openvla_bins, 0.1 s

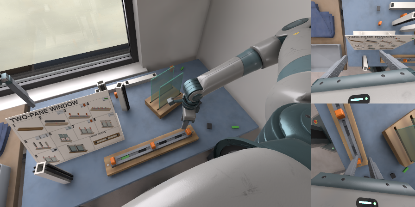R 145 101 791, 0 59 81, 7 -80 59, 39. L -496 27 516, 0 59 81, 86 -41 29, 128. Base. Head -30 54. Camera 809, 0 -59 -81

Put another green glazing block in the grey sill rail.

138 113 141 128 132 135 79 128 128 128 128 128 128 255 128 128 128 128 128
